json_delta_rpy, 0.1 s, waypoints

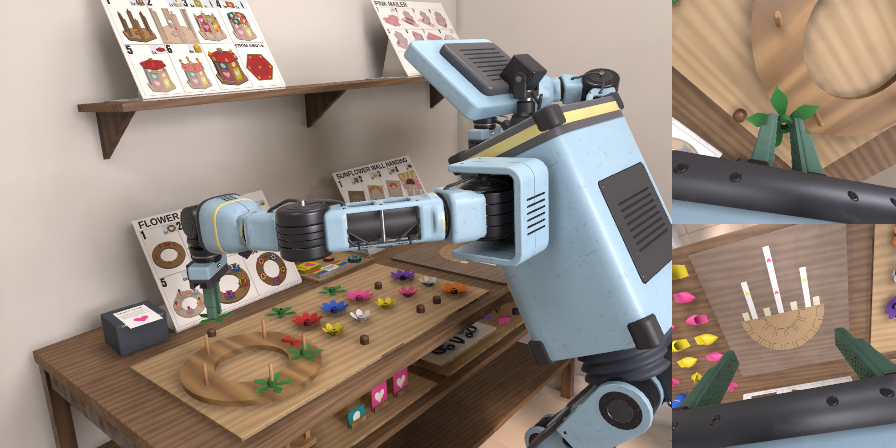R 424 -370 285, 0 0 -100, 0 100 0, 110. L 578 526 103, 0 -1 -100, -57 82 0, 16. Base. Camera -467 1177 600, 68 -69 -26, -72 -69 -6

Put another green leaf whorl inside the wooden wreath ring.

{"right": {"position": {"x": -0.1, "y": 0.7, "z": 0.1}}, "left": {"position": {"x": -2.5, "y": 44.9, "z": 3.6}, "rotation": {"roll": 0.5, "pitch": -0.2, "yaw": -2.0}, "grip": 0.07}, "base": {"forward": 0.4, "left": -0.7, "turn_left": 0.0}}
